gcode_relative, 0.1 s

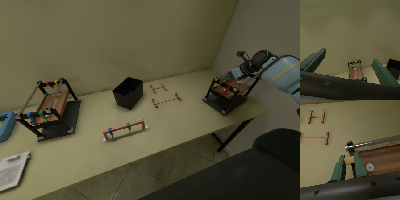R 579 -655 229, 57 14 -81, 24 -97 1, 20. L 406 402 618, 99 -12 -7, -14 -92 -37, 110. Base. Head -20 44. Camera 159 -28 638, 68 -25 -70, -34 -94 0

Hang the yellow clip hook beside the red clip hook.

T1 G91 G1 X-0.4 Y-1.1 Z-2.0 A0.0 B0.0 C0.0 S0.6
